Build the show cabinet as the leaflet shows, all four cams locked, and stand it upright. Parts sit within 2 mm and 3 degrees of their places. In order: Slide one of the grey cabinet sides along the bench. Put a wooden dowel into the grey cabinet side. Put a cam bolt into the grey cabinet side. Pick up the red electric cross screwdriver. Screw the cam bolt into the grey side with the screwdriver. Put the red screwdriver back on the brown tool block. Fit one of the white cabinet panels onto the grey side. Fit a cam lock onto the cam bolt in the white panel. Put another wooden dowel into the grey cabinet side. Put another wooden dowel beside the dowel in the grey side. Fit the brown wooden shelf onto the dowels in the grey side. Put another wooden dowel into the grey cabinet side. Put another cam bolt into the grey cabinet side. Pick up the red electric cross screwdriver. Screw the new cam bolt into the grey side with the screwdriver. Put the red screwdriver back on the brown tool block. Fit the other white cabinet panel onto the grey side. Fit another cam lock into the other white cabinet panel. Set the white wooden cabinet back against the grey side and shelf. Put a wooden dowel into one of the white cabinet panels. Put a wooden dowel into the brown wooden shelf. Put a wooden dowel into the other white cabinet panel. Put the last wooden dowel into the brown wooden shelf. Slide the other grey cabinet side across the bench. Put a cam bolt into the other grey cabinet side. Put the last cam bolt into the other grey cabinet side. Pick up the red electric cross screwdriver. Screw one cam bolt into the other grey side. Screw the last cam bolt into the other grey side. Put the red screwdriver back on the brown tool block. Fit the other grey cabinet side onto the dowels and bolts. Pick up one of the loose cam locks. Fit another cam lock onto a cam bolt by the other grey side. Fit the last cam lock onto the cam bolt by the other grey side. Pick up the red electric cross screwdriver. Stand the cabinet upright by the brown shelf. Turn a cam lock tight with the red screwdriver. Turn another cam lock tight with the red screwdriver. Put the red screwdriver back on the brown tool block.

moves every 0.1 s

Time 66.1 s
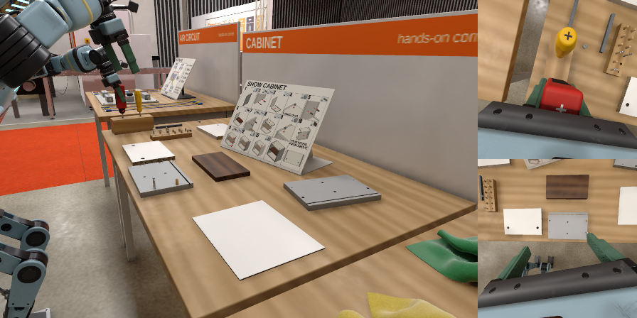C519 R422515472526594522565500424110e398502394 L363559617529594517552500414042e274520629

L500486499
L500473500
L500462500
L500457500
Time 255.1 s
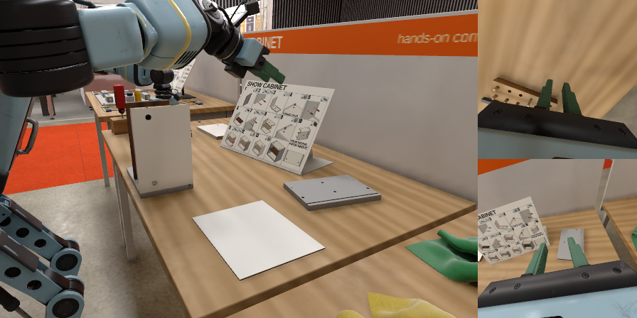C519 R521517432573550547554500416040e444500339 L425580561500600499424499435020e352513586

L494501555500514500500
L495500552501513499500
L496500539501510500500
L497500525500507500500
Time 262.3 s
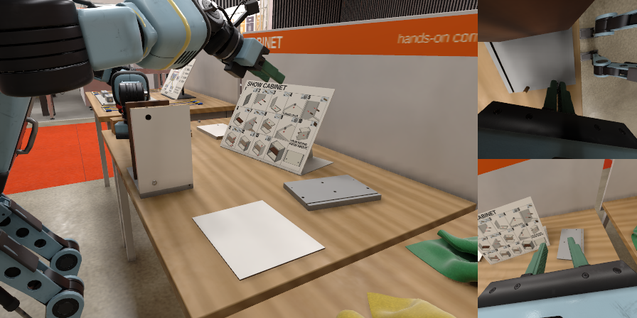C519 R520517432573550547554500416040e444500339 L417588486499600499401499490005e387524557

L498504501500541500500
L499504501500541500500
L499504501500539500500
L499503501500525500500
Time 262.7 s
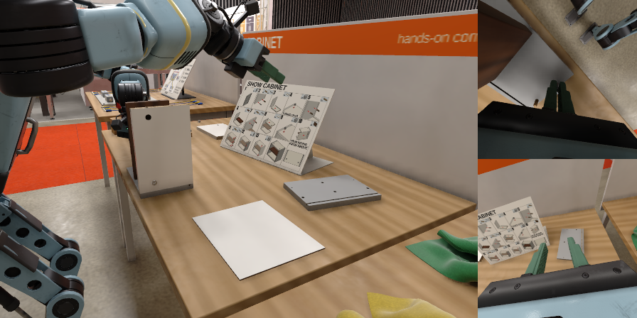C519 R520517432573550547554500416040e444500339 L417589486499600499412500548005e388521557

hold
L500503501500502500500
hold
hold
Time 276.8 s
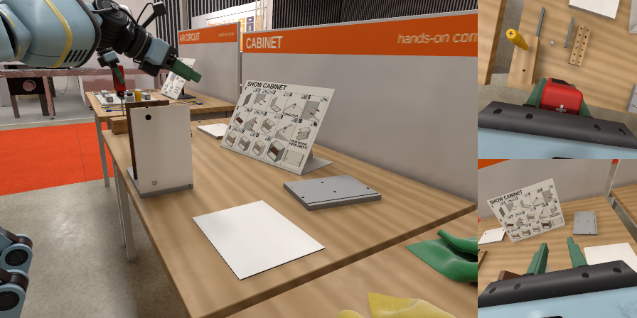C519 R473517439572551547555500416037e397500346 L375536589530594517550500414042e285496598

R481513509496503516500 L512501471500509500500
R471517511493503522500 L517503461500512500500
R461516511488503525500 L520504454500514500500
R456513508485503526500 L522503450500515500500e534500492
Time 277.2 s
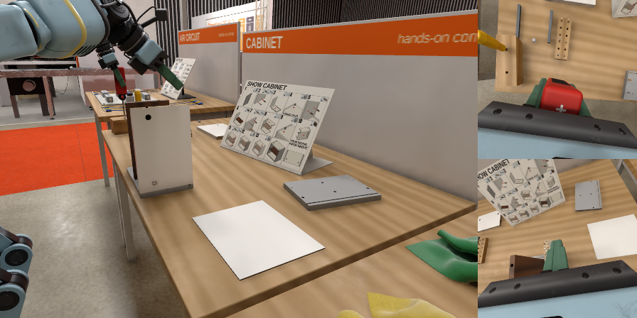C519 R461524444555575537549506413000e403500353 L382537572532594512535500406042e294497597

R456511503484502523500 L522503449500515500500e535499490
R461510499484500519500 L521503449501515500500e536500488
R473514498488500513500 L521504449500515500500e536502486
R485520498493500507500 L522504449500516500500e537502483
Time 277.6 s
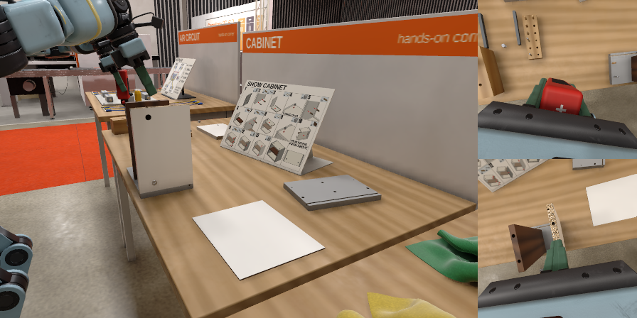C519 R446527444534592519547501412000e409499362 L391539553534594506516501401042e310498592

R493520499497500503500 L522503449500516500500e536502481
R498517499 L521503449500515500500e537502478
R500512500 L521504450500515500500e536502476
R500507500 L521503450500515500500e534501474
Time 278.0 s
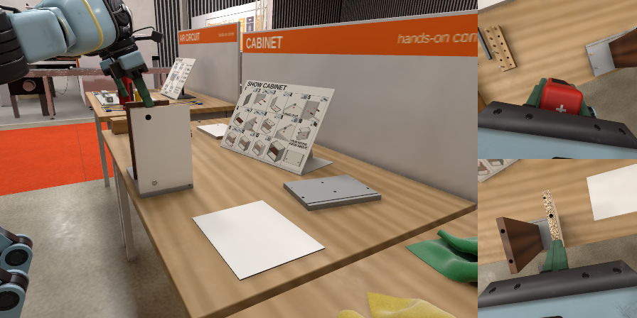C519 R444535444531594516547499412000e409501362 L401541529534594497490500401042e326498583

L521503450500515500500e533501471
L522504449500516500500e532502469
L522504449500516500500e531502467
L521503450500515499500e529502465
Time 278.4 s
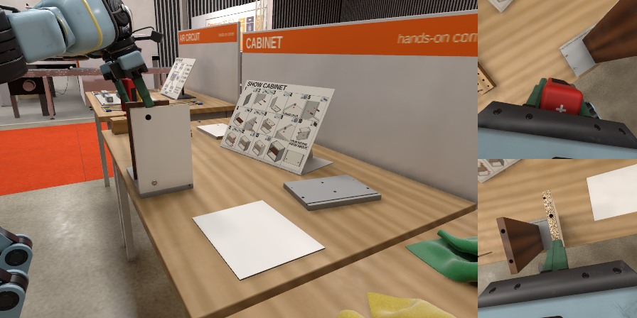C519 R444535444531594516547499411000e409501362 L411543507532594489467500406042e341499569

L520502453500514499500e526501464
L519503457500513500500e522501465
L514502468500510500500e516500473
L509501480500506500500
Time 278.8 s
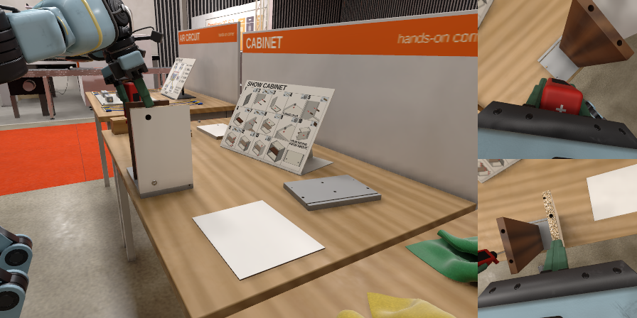C519 R444535444531594516547499411000e409501362 L418545490529594484451500413042e350500555

L505499491500503499500
hold
L500499500500500500500
hold
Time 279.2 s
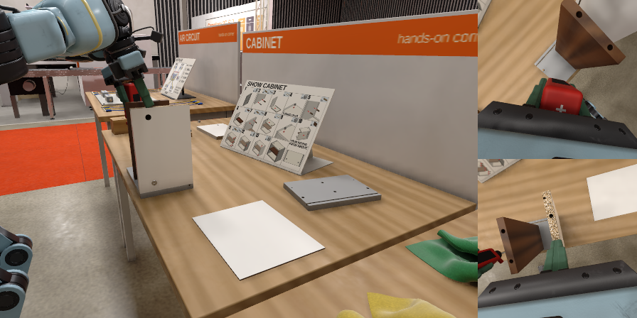C519 R444535444531594516547499411000e409501362 L420545487529594483447501415042e352500553

hold
hold
hold
L501499501
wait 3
L501504499
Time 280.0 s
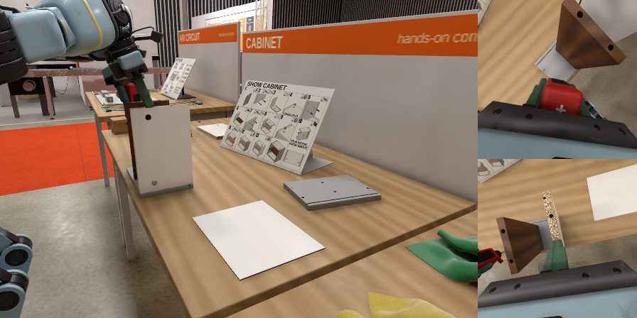C519 R444535444531594516547499412000e409501362 L420545487529594483447501415042e352500553

L501508497499500501500
hold
hold
hold
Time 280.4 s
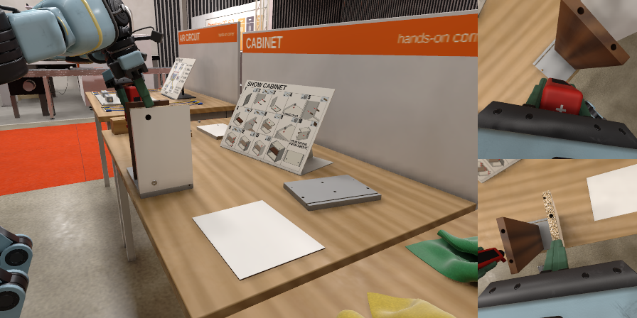C519 R444535444531594516547499412000e409501362 L420547486529594482447500415042e352501552

L500500500
hold
hold
hold
L501503499
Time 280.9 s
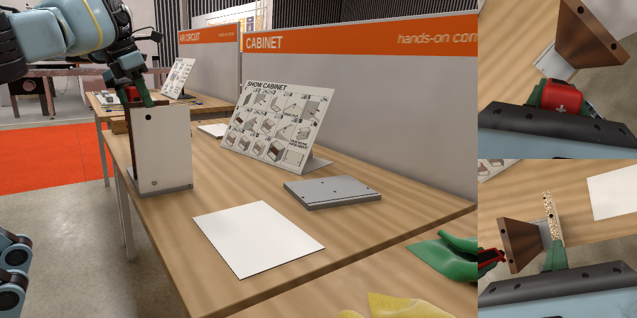C519 R444535444531594516547499412000e409501362 L420547486529594482447500415042e352502552

L500506499499500500500
L500509499
L500511500
L500515500500500500500
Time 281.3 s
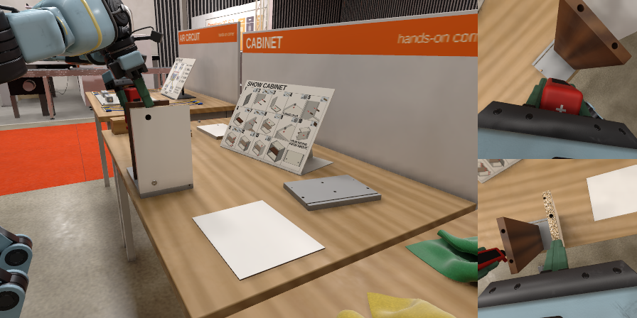C519 R444535444531594516547499412000e409501362 L420548485529594481447499415042e352503553

L501519500
L501519501
L501518501
hold
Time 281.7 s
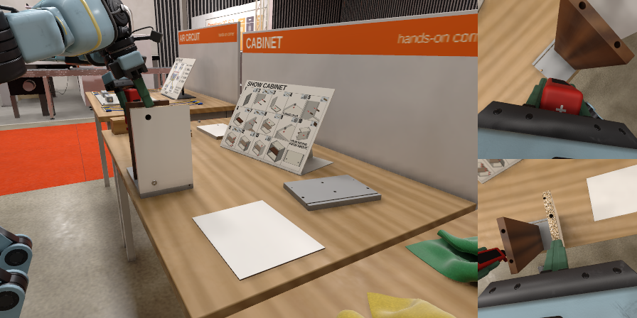C519 R444535444532594516547499411000e409501362 L420549486530594481448499415042e351503553

L501518500
hold
L501518500
hold
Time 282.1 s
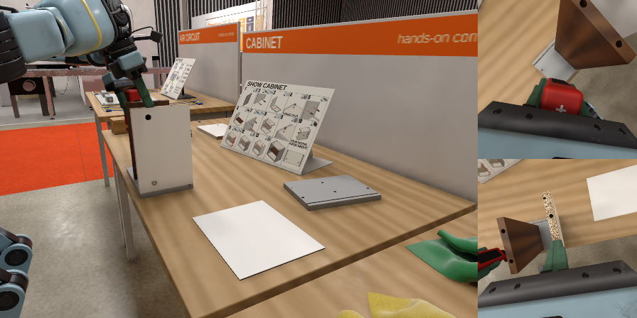C519 R444535444532594516547499411000e409501362 L419549486529594482448500415042e351503553

L502518500
hold
L501518499
hold
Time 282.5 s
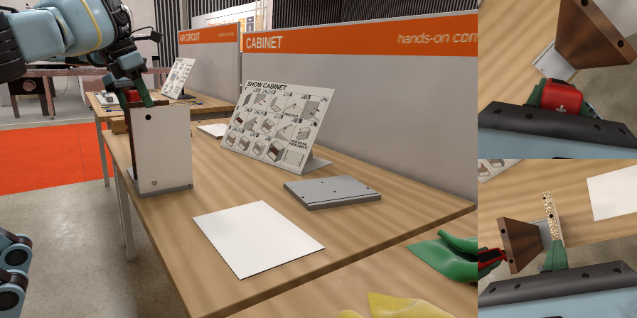C519 R444535444532594516546499411000e409501362 L419550486529594482448500414042e351504552

hold
L502517500
L502517500
L501517499
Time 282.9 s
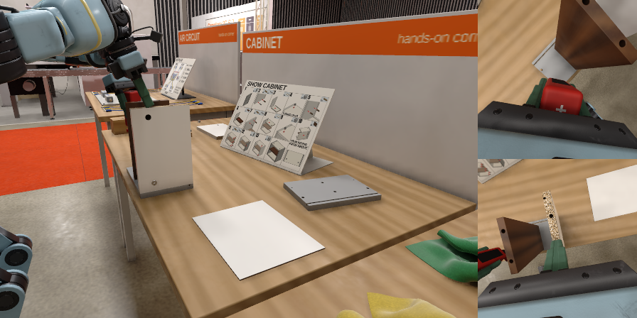C519 R444535444532594516546499411000e409501362 L420550486529594482449499414042e351504552

L501517499
hold
hold
hold
L501511499
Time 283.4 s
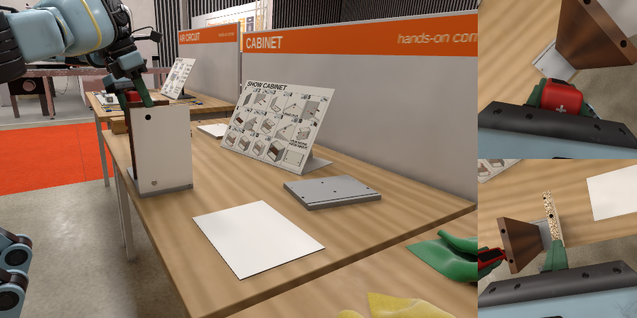C519 R444535444531594516546499411000e409501362 L420551486529594482449499414042e352504552

L501504499
L501493499
L501482499
L501479499e501486500
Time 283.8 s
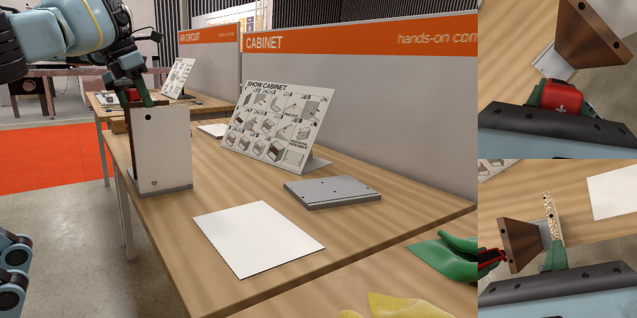C519 R444535444531594516546499411000e409501362 L420547485529594481447499415042e352503552

L501483500
L501492500
hold
hold
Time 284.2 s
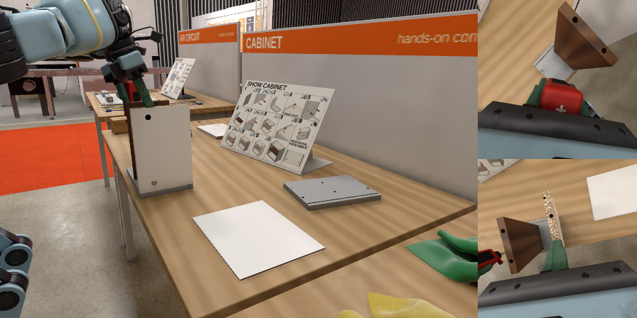C519 R444535444531594516547499411000e409501362 L420543485529594481447499415042e352499552

L500500501
hold
R500505500
R500500500
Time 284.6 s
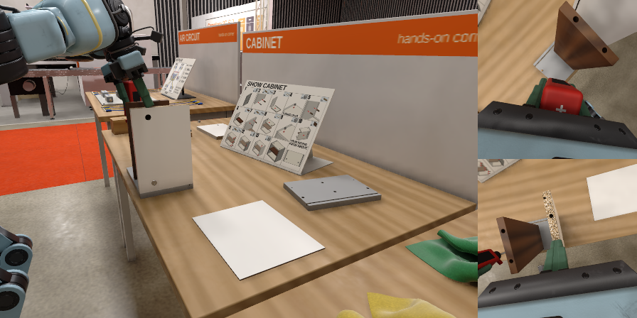C519 R444535444531594516547499411000e409501362 L420543486529594481447499415042e352499553

R501492500
R502481500501500499500
R508475499503499495500
R519476497506498489500e493493488
